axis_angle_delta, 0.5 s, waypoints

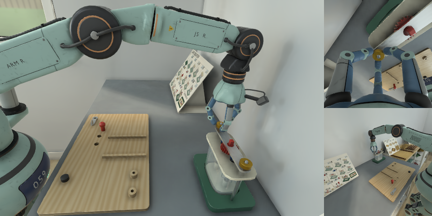R 687 36 176, 1 0 -100, -95 -30 -1, 29, tips 0 -22 145, 20 12 146, -20 12 146. Base. Camera 439 -411 492, 9 86 -49, 100 -8 4

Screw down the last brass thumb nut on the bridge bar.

position: 0.0 0.0 -0.1; rotation: 0.00 0.00 1.00 20.4; gripper: 3.8; thumb: 0.0 -0.5 0.1; index: 0.4 0.2 0.0; middle: -0.2 0.1 0.0
base: 0.0 0.0 0.0
